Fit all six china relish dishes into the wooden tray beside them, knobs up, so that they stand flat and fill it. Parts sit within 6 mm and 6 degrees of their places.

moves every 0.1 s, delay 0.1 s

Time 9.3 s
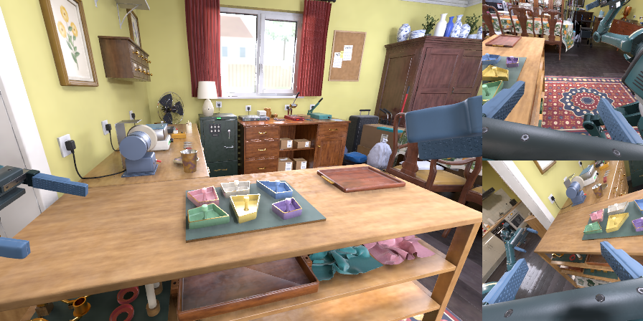C518 R535514301426530560567533566110e620558274 L436544318595529513509513401110e375585263 E505518

hold
R500498500 L500498500
R500493500e500493500 L500493500e500493500
R500487500e500486499 L500487500e500486500
R500480500e500481500 L500481500e500481500
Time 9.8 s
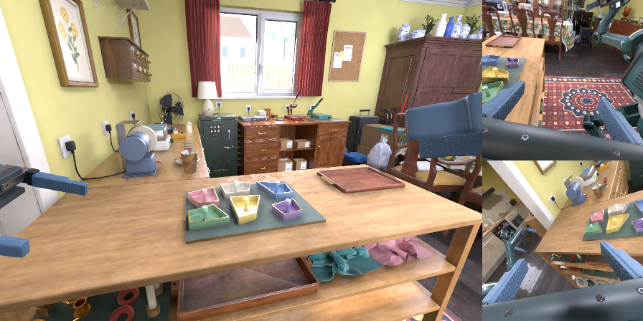C518 R535513301426530560567533566110e620558274 L436543318595529513509513401110e375586263 E505518

R500476500e499476502 L500476500e499477501
R500476500e499476502 L500475500e499476501
R500477500e500477501 L500477500e499478501
R500480500e500480500 L500480500e500481500
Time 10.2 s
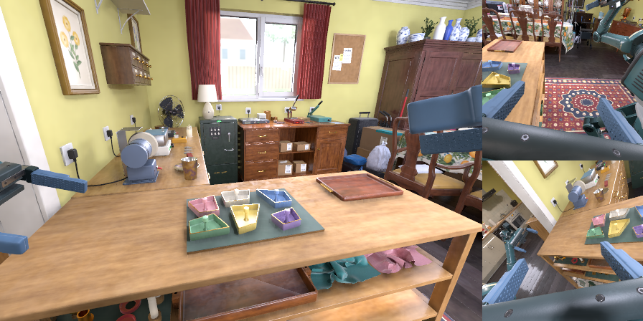C518 R535512301426530560567533566110e619558275 L436542318595529513509513401110e375585264 E505518

R500481500e500481500 L500481500e500481500
R500482500e500482500 L500482500e501482499
R500480500e500480500 L500480500e500480500
R500480500e500480500 L500480500e500480500
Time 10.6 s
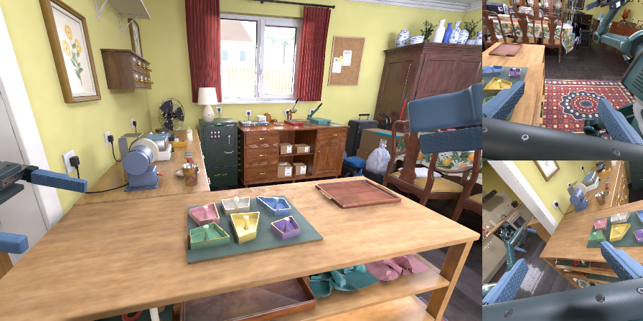C518 R535512301426530560567533566110e619557275 L436542318595529513509513401110e374585264 E505518

R500481500e500481499 L500481500e500481500
R500480500e500480500 L500480500e500480500
R500481500e500480500 L500480500e500480500
R500481500e500481499 L500481500e500481500
